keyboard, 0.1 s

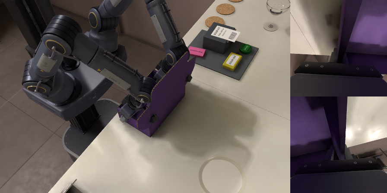R -167 904 596, -45 89 13, -59 -19 -78, 28. L -25 915 786, -34 90 26, -60 0 -80, 9. Base. Camera 940, -8 79 61, 100 10 0

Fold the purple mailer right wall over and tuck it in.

R> x9 L> x9
